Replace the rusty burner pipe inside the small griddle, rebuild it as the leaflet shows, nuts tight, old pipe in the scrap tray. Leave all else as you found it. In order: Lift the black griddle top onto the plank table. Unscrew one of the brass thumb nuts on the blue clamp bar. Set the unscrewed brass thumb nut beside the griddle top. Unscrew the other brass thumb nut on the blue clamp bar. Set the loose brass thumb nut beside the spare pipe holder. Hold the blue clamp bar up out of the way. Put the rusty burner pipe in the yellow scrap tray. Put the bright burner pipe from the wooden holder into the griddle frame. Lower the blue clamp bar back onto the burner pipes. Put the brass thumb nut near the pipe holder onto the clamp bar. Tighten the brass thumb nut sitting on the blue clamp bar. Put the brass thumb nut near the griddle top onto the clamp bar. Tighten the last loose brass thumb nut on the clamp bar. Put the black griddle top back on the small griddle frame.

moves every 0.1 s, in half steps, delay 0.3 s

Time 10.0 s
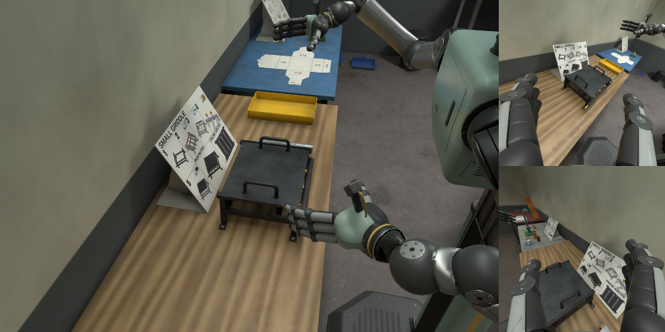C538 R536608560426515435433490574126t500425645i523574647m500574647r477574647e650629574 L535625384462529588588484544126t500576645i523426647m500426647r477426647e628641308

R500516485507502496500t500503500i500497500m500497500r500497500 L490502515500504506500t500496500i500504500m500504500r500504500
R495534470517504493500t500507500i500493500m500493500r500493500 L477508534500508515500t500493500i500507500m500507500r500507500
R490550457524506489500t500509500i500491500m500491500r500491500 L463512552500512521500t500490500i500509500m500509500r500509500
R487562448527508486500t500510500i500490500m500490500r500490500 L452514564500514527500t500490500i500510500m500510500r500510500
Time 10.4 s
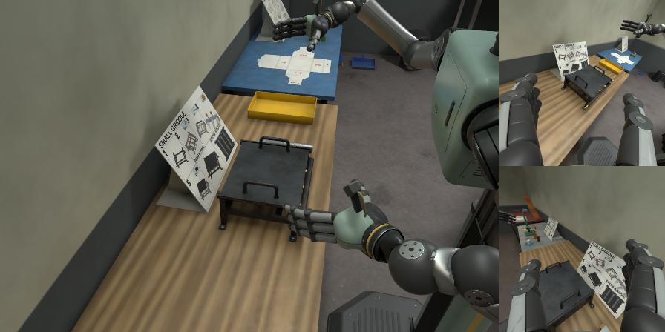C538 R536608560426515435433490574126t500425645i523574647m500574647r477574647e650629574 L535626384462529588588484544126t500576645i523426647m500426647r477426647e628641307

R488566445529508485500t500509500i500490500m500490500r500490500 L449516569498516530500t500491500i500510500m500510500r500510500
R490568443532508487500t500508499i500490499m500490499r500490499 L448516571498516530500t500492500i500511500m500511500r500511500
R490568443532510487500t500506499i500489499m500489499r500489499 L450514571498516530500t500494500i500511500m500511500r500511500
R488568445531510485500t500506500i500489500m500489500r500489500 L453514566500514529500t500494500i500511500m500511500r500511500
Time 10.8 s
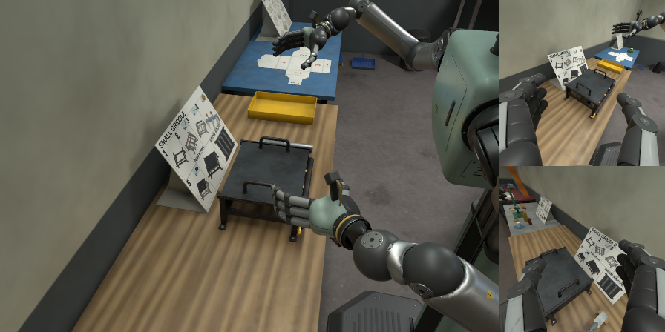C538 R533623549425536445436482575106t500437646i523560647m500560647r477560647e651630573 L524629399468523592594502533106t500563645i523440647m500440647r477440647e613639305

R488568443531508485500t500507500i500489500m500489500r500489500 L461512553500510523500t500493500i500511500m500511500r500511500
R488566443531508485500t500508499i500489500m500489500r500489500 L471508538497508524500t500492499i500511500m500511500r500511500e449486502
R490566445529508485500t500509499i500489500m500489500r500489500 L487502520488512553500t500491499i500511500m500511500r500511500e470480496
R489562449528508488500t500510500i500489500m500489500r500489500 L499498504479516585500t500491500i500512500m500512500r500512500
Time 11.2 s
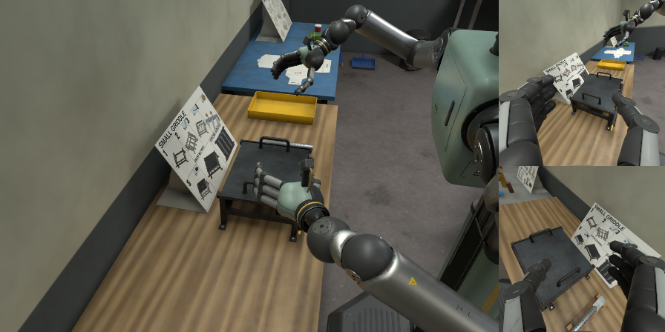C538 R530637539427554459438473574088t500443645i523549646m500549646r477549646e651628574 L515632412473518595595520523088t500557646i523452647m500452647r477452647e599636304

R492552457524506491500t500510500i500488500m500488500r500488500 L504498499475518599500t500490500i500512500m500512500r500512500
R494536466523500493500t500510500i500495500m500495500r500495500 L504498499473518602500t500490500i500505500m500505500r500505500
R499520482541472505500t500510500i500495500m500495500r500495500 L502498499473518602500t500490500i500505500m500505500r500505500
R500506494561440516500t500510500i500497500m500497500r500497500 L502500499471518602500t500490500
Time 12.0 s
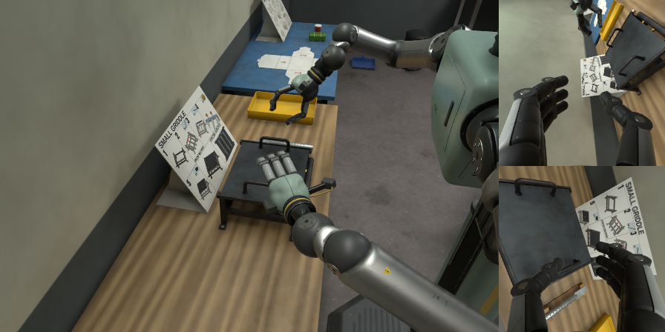C538 R525656524433572482427440534048t500464645i523529647m500529647r477529647e632628574 L512633416475517595510598485048t500536645i523471647m500471647r477471647e592626301

R502498499571422521500t500500501 L502498499472518604500t500499500e493466492
R502498501569424522500 L504498499473518602500
R504498501571424521500t500501500 L504498499473518602500
R504500499573422520500t500501500 L504498499472518604500
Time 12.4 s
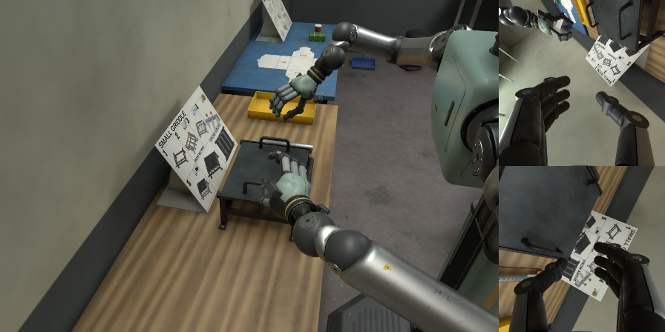C538 R525656524433572482440433457041t500469645i523527646m500527646r477527646e632626575 L512633416475517595437572470040t500531645i523473647m500473647r477473647e591620299

R502498499571422521500 L504500499472518604500
R502498499570424519500 L502498499473518602500e492466494
R502498499570424519500 L502498499473518602500
R502498499571424521500 L504500499472518598500
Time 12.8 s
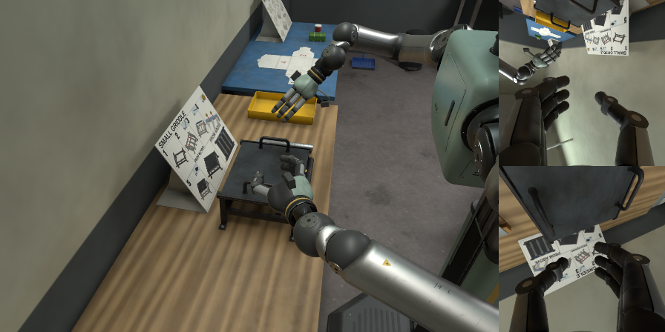C538 R526656524433572482490467406040t500470645i523528646m500528646r477528646e633623576 L512633416475517595403500474039t500530645i523473647m500473647r477473647e590614298

R502500501568426520500 L504504507476514567500e486486502
R502498501564430519500 L504510515480510533500
R502498499566430518500 L503514524478508519500
R502498499568426520500 L505520530475508520500
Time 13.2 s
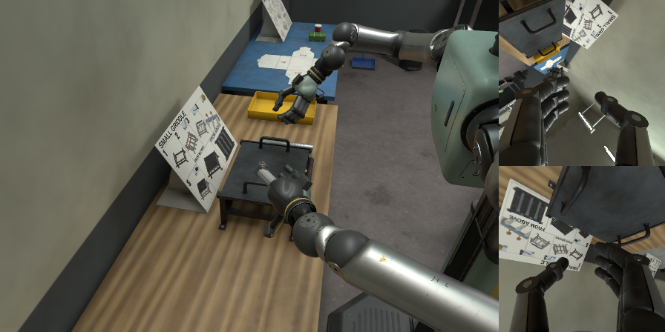C538 R526656524433572482550526417040t500470645i523528646m500528646r477528646e634620577 L512634417475519595429430495039t500530645i523473647m500473647r477473647e587606297

R502498499568424520500 L506522534473510522500
R502498501570424519500 L506522534473510522500
R502498499571422521500 L503522532471510521500
R504498499571422521500 L503522532471510521500
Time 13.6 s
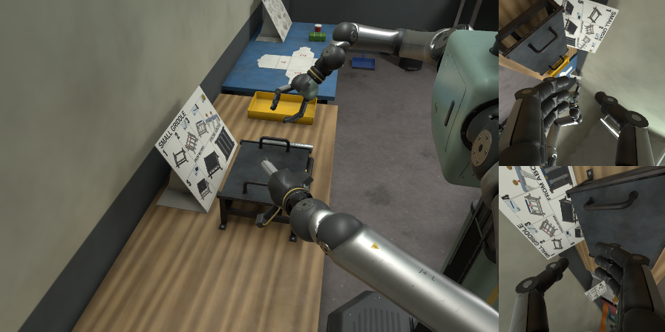C538 R525656524433572482573560468040t500470645i523528646m500528646r477528646e633619578 L512638422477530593439421510039t500530645i523473647m500473647r477473647e583613300

R504500499571424521500 L503522532471510523500
R502498499571422521500 L506524534471510523500
R502498499571422521500 L506522534471510523500
R502500501570424519500 L504522534473510522500
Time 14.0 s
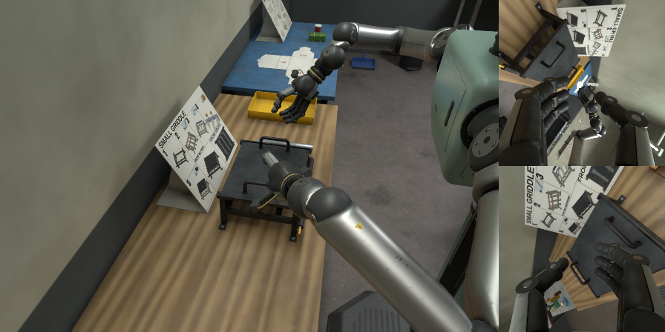C538 R526656524433572482555564553040t500470645i523528646m500528646r477528646e634617578 L513644431478547585457417534039t500530645i523473647m500473647r477473647e571624309

R505508503554448513500 L504522534473510522500
R507518504531484506500 L503522532471510521500
R511534509523506500500 L506522534471510523500
R512546513524514497500 L504524534471510523500
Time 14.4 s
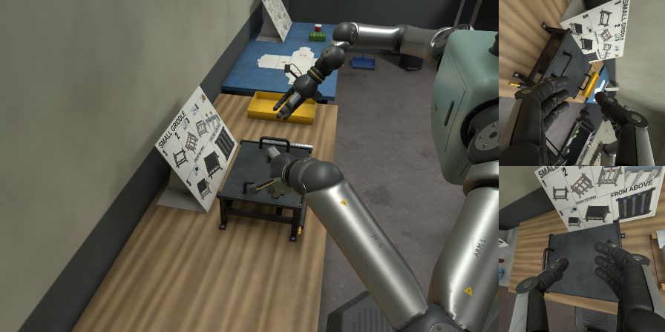C538 R526656525433572482512534593040t500470645i523528646m500528646r477528646e634616579 L513649437475558578472419552039t500530645i523473647m500473647r477473647e563628316

R515552514527514498500 L504524534471508523500
R515552514527514498500 L504522534473508522500e446484559
R512544513522514498500 L506524534473510520500e445464554
R509530508516510499500 L505524532471510521500e444458558
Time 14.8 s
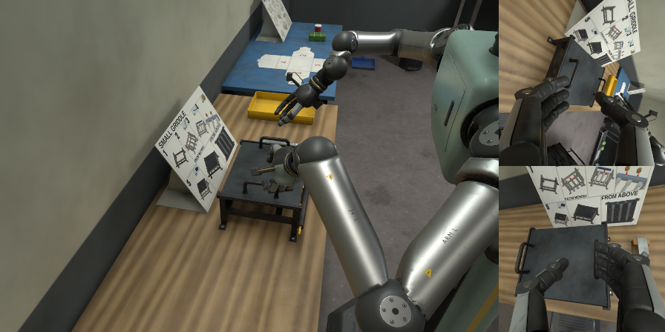C538 R527665527433575499515515598040t500470645i523528646m500528646r477528646e631619577 L513655445470569566491429570039t500530645i523473647m500473647r477473647e552630328

R505518503510506499500 L506524534471510523500e446454566
L506524534473510522500e451452568
L505524532473510522500e455448576
R504498499 L506524534471510523500e454440586
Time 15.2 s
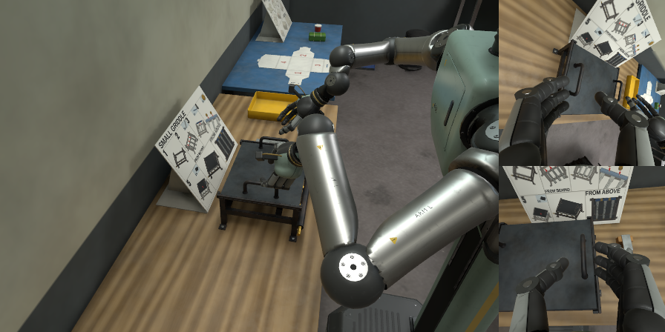C538 R530674530435574515523500597040t500470645i523528646m500528646r477528646e627625575 L514660452462576553507445583039t500530645i523473647m500473647r477473647e540624341

L506524534471510523500e462438597
L505524532473508522500e471438600
L506524534473508522500e478440609
L505524532473510520500e491438613
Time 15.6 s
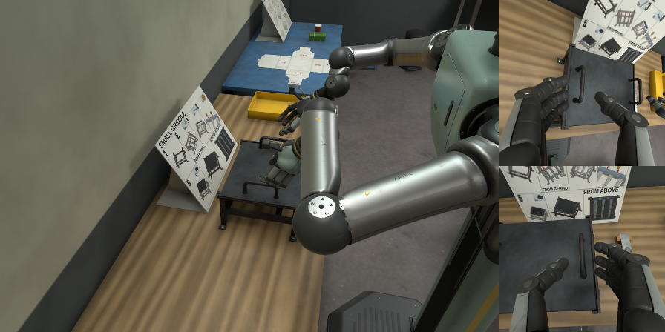C538 R530674530435574516524500597040t500470645i523528646m500528646r477528646e626626574 L514667461451578539524469592039t500530645i523473647m500473647r477473647e528609363

L504522528475510520500e498444607
Re499498502 L503518524478508519500e507456596
L504512513484504511500e508476564
Le503488526
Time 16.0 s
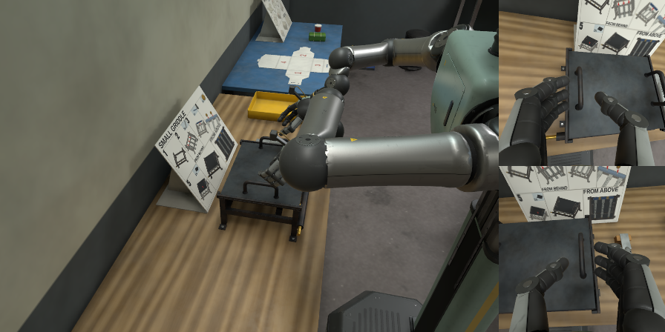C538 R530674531435574516524500597040t500470645i523528646m500528646r477528646e625627574 L515673468441576528534492594039t500530645i523473647m500473647r477473647e525596387

hold
hold
hold
hold
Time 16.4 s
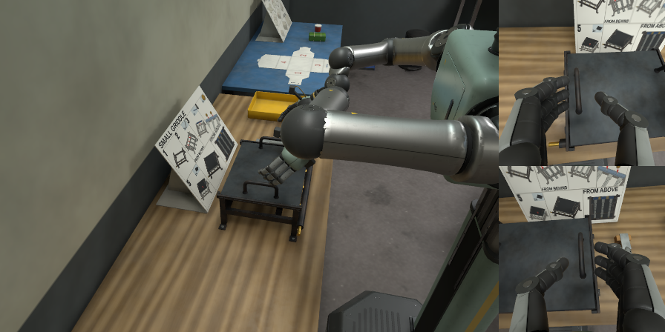C538 R530674531435574516524500597040t500470645i523528646m500528646r477528646e626626574 L515674470437574523535500594039t500530645i523473647m500473647r477473647e526593395

hold
R503496497 L506498498
hold
hold
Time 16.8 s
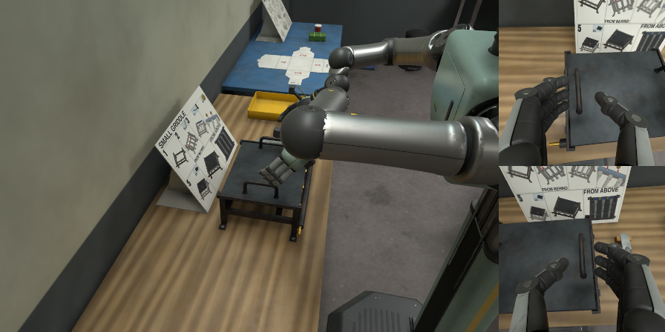C538 R530674531435574516524500597040t500470645i523528646m500528646r477528646e626626574 L515674470438574524535500594039t500530645i523473647m500473647r477473647e526593395

hold
hold
R490514501t500502500i500498500m500498500r500498500 L489514499500496500500t500498501i500503500m500503500r500503500e500498506
R478532502t500504499 L477534500500490500500t500499500i500501500m500501500r500501500e502496520
R470544505t500518495i500491498m500491498r500491498 L471544502501488502500t500489497i500507498m500507498r500507498e505492532
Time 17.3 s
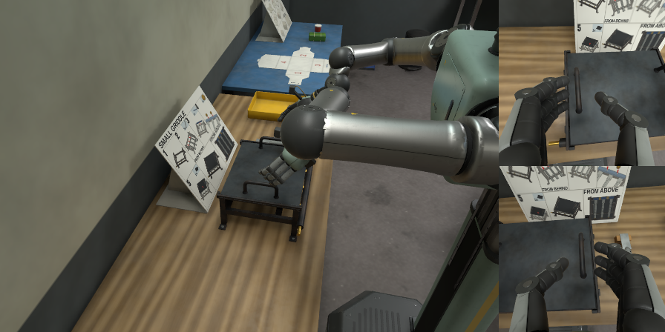C538 R530674530435574516524500597040t500470645i523528646m500528646r477528646e626626574 L515674470438574524535500594039t500530645i523473647m500473647r477473647e527593395

R468546505t500502500i500498500m500498500r500498500 L470546503501486502500t500499500i500502500m500502500r500502500e508500533
R470542503t500508498i500495499m500495499r500495499 L471540502500488500500t500496500i500502500m500502500r500502500e502514522
R475534501t500495502i500502501m500502501r500502501 L477534498500490500500t500502502i500499501m500499501r500499501
R487518500 L487518498t500501501
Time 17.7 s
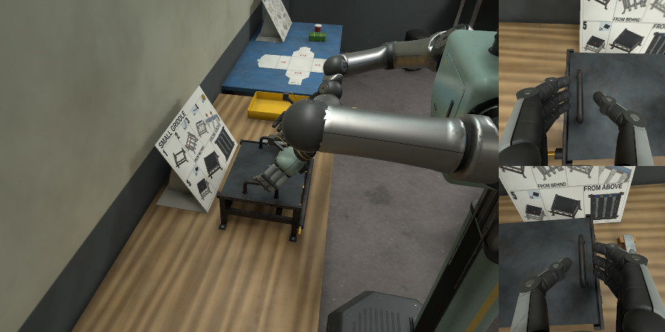C538 R524682532435575516524500597026t500479643i523523646m500523646r477523646e626629573 L510682471435574519529500596031t500525644i523477646m500477646r477477646e527592399

hold
Rt500497501 L503498497502500499500
hold
hold
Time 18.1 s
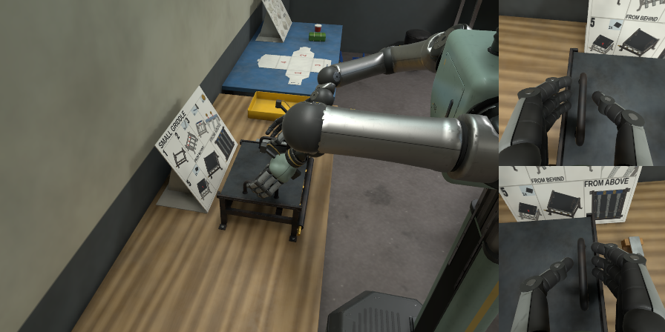C538 R520688533435575516524500597030t500476644i523524646m500524646r477524646e626632571 L505688471434574515523501597032t500526645i523476647m500476647r477476647e528595403

hold
hold
R501498496
hold
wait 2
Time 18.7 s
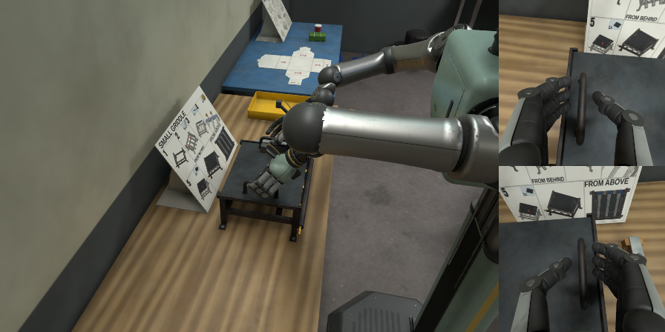C538 R520688533435574516524500597031t500475645i523524646m500524646r477524646e626632571 L505688471435574515523500597032t500526645i523476647m500476647r477476647e528595402

Rt500504500i500497500m500497500r500497500 Lt500496500i500504500m500504500r500504500
Rt500505500i500495500m500495500r500495500 L501498498t500494500i500506500m500506500r500506500
Rt500505500 Li500506500m500506500r500506500
Rt500505500i500495500m500495500r500495500 Lt500494500i500506500m500506500r500506500
Rt500505500i500495500m500495500r500495500 Lt500494500i500506500m500506500r500506500
Rt500505500i500495500m500495500r500495500 Lt500494500i500506500m500506500r500506500
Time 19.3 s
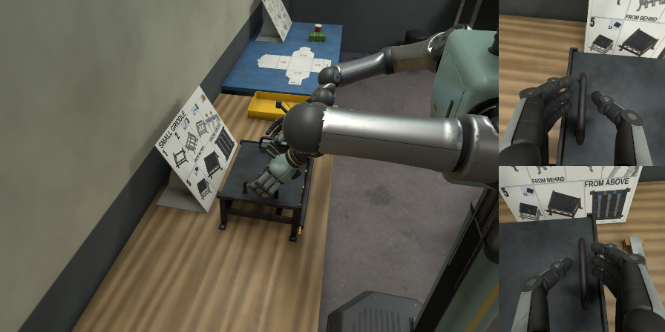C538 R520688532435574516524500597027t500477645i523522646m500522646r477522646e626632571 L505688471435574515523500597026t500523645i523479647m500479647r477479647e528595402

Rt500505500i500495500m500495500r500495500 Lt500494500i500506500m500506500r500506500
Rt500505500i500495500m500495500r500495500 Lt500494500i500506500m500506500r500506500
Rt500505500i500495500m500495500r500495500 Lt500494500i500506500m500506500r500506500
Rt500505500i500495500m500495500r500495500 Lt500500499i500506499m500506499r500506499
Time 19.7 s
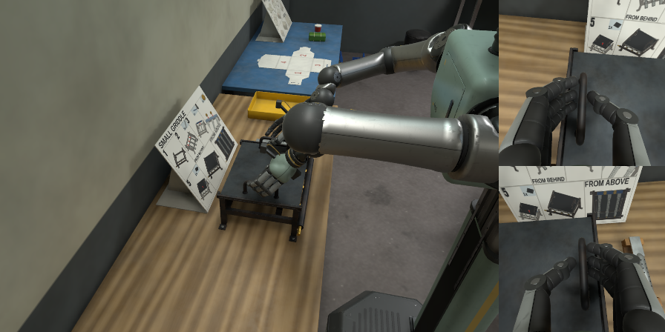C538 R520688532435574516524500597016t500483645i523516647m500516647r477516647e626632571 L505688471435574515523500597013t500516645i523486647m500486647r477486647e528595402

Rt500505500i500500499m500500499r500495500 Lt500491496i500505498m500505498r500504498
R501498496t500500499i500501500m500501500r500495500 Lt500475486i500513493m500513493r500511494
Rt500501499i500498499m500498499r500500499 Lt500462474i500520489m500521489r500518490
Rt500516492i500488496m500488496r500493496 Lt500460470i500522488m500523487r500517490
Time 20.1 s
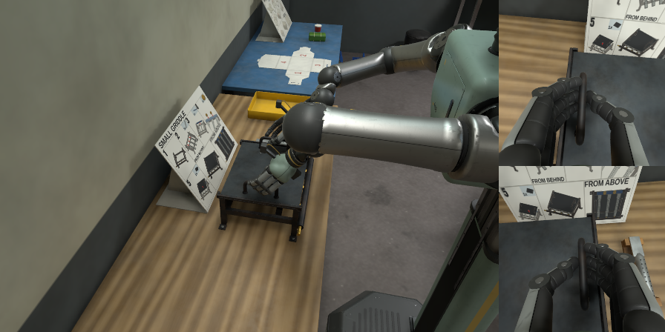C538 R520688533435574516524500597006t500488645i523511647m500511647r477510647e626632571 L505688471435574515523500597005t500513646i523491648m500491648r477493647e528595402

Rt500530482i500481492m500481492r500486492 Lt500462471i500523488m500524487r500511494
Rt500529482i500482492m500482492 Li500525487r500504498
R503484497t500531479i500480491m500481491r500490495 L502484493t500464472r500501501
R503464497500500500500t500533476i500477489m500479490r500494497 L502464493e499470496
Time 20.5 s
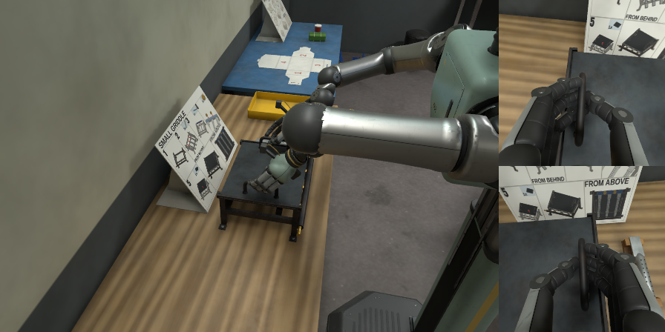C538 R520688532435574516524500597002t500490644i523511646m500510646r477504644e626633571 L505689472435574515522500598000t500509644i523491646m500492647r477510637e528595403

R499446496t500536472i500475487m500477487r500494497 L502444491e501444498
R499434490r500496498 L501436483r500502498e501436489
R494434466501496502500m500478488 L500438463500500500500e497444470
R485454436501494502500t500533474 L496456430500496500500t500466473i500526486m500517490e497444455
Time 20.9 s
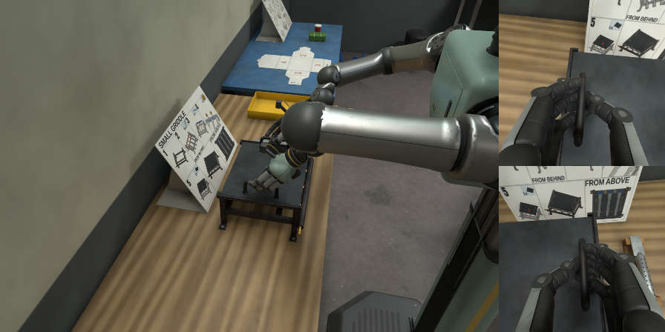C538 R519686532436575516524500597000t500492644i523511646m500509647r477491638e624632571 L505686471435574515522500598000t500509644i523491646m500493647r477510638e528590403

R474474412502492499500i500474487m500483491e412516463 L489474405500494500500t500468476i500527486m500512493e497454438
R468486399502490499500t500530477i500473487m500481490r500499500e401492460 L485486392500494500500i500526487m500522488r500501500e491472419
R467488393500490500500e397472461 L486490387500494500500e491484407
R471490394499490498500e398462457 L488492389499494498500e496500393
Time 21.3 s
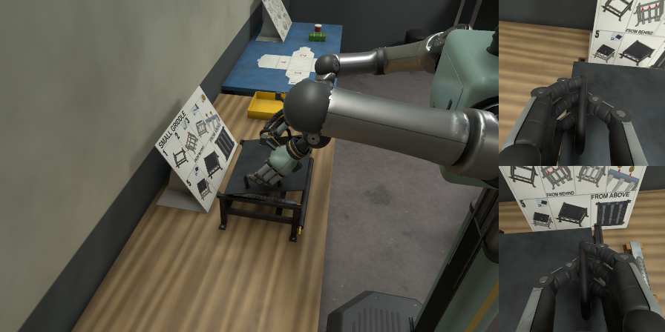C538 R517677523434574515522501597000t500496642i523510646m500505645r477488637e610634566 L504677461434574513519500598000t500505642i523492646m500494646r477512636e528579395

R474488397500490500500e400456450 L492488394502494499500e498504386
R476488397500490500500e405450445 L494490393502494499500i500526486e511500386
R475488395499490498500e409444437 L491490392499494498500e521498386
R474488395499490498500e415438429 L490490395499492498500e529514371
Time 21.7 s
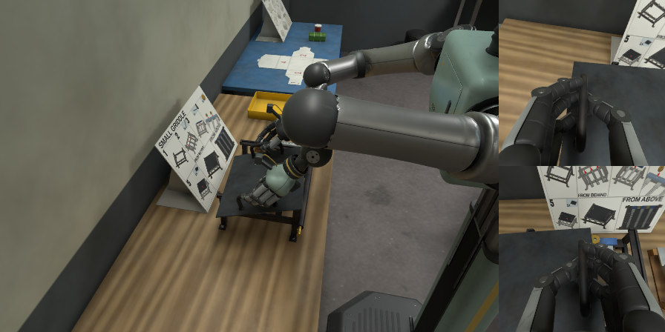C538 R509677500434574511516500599000t500496642i523509646m500507646r477488637e588627556 L500677438433574509513500599000t500505642i523492646m500494646r477513637e527578374

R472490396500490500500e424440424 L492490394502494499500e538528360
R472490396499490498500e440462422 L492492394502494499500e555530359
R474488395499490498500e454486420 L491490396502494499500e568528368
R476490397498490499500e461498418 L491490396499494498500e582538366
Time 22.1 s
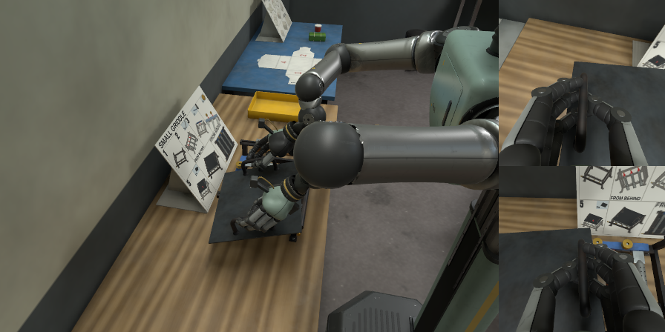C538 R502677480433574507511500599000t500496642i523509646m500507646r477488637e573618545 L497677418433574505507501600000t500505642i523492646m500494646r477513636e530579356

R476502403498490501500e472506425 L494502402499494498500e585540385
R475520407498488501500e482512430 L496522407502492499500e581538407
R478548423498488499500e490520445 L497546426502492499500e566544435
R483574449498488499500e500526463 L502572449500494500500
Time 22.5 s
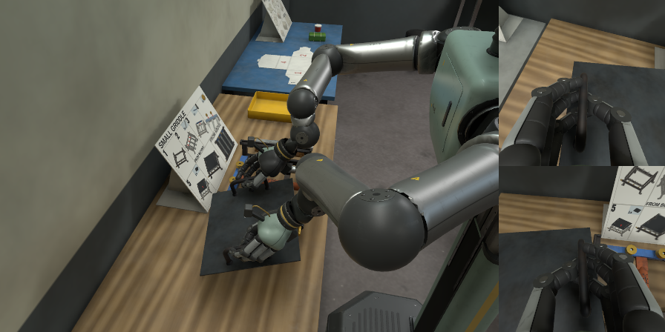C538 R495677457433574504505499600000t500496642i523509646m500507646r477488637e561614526 L493677394433574501501500600000t500505642i523492646m500494646r477513636e543586327

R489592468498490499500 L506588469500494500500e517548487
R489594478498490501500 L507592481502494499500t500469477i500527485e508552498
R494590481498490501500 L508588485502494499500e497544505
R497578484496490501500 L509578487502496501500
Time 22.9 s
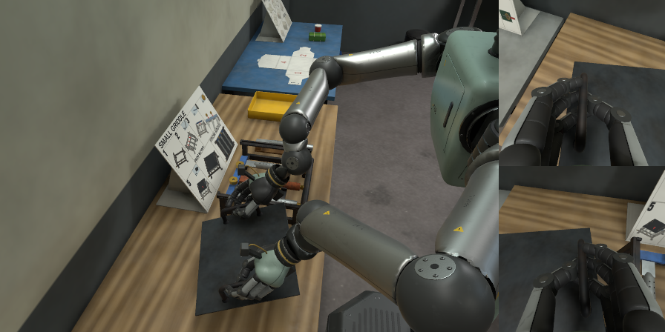C538 R489689439433574499498499600000t500496642i523509646m500507646r477487637e558618513 L492689376433574495494501600000t500505642i523492646m500494646r477513636e556596313

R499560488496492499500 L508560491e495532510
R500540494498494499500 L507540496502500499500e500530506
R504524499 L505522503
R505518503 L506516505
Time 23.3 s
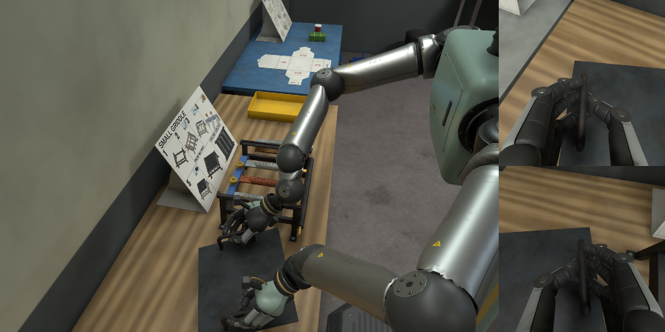C538 R486709435433574495492499600000t500496643i523509646m500507646r477487637e559624506 L492710372433574491488501599000t500505643i523492646m500494646r477513636e555606315

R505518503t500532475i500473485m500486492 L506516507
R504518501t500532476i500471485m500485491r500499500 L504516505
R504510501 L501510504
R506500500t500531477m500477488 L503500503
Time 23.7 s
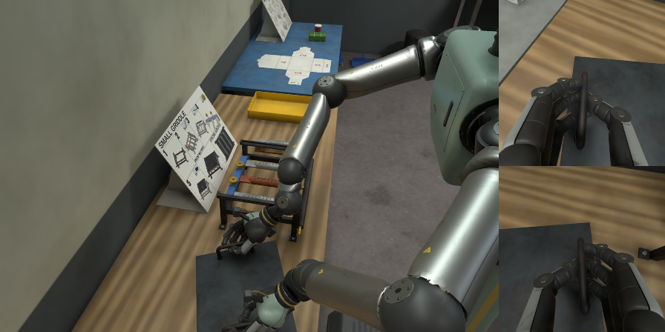C538 R485718434432573494491499600000t500496643i523510646m500501644r477487637e560627503 L493718370433574490487501599000t500506643i523492646m500494646r477513636e554611317

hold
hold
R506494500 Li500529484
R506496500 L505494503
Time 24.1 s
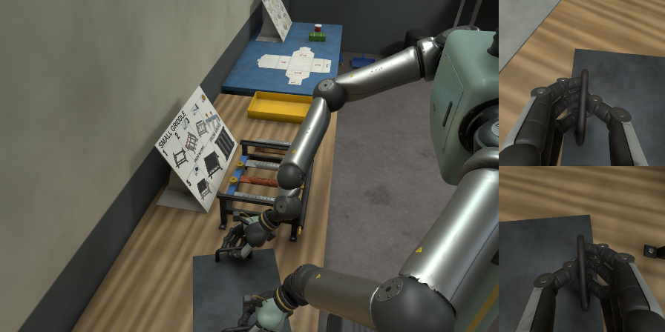C538 R485722434433574494491500600000t500496643i523511646m500507647r477487637e560629502 L492722370433574490486500599000t500506643i523491646m500494646r477513636e553613318

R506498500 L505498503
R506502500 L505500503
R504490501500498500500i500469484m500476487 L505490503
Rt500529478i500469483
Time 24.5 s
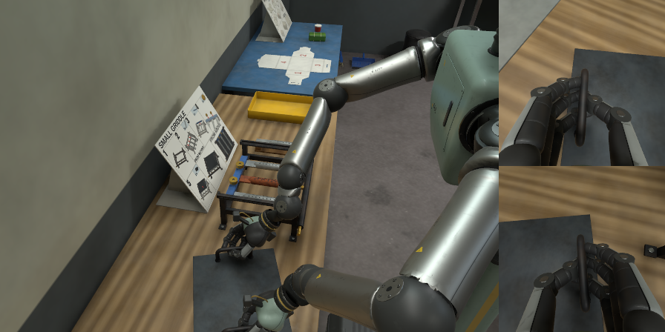C538 R485722434433574494491500600000t500497642i523511646m500508647r477487637e560629502 L492722371433574491486500599000t500505643i523491646m500494646r477513636e553613318

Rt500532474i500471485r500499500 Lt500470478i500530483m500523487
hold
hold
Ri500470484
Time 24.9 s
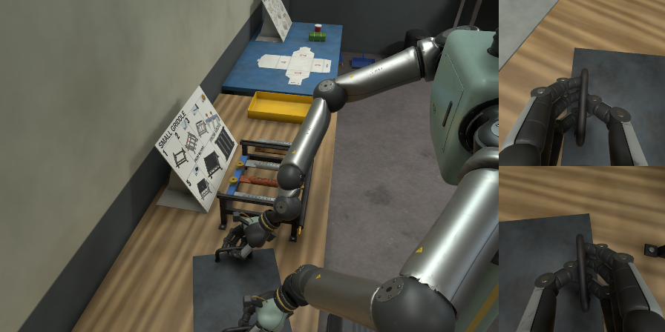C538 R485722434433574494492500600000t500498642i523510647m500508647r477486637e561630502 L492722371434574491486500599000t500505642i523491646m500494647r477513636e553613318

R504496501499496498500t500520487i500481492m500484493 L503496503t500480488i500519491m500515493
Rt500504498i500496499m500497499 Lt500496498i500504499m500503499
R506492500500496500500t500499500i500500499m500500499r500501500 Lt500501500i500499500m500499500r500499500
Ri500500499m500500499
